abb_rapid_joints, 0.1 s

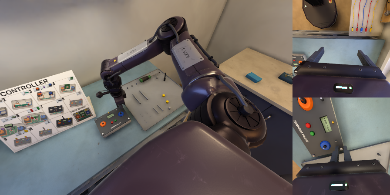R joints 100 39 -127 91 -59 7 -107, 506 -235 49, 0 0 -100, 93 -36 0, 14. L joints 149 68 -139 136 -82 19 137, 337 279 232, 0 0 -100, 24 97 0, 110. Torso joints 765. Base. Head -46 52. Camera 108 -54 649, 43 -45 -78, -72 -70 0
T_ROB_R: MoveAbsJ [99.8,38.6,-126.6,91.2,-59.3,6.7,-106.9], vmax, fine, tool0;
T_ROB_R: g_MoveTo 14.2;
T_ROB_L: MoveAbsJ [149.3,67.7,-138.8,136.4,-81.6,19.0,137.1], vmax, fine, tool0;
T_ROB_L: g_MoveTo 110.0;
Set_torso [764.6];
Set_base [0.0,0.0,0.0];
Set_head [-45.8,51.6];

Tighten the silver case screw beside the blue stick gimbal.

T_ROB_R: MoveAbsJ [100.5,38.3,-127.8,91.2,-58.4,7.3,-134.4], vmax, fine, tool0;
Set_base [0.0,-0.1,0.0];
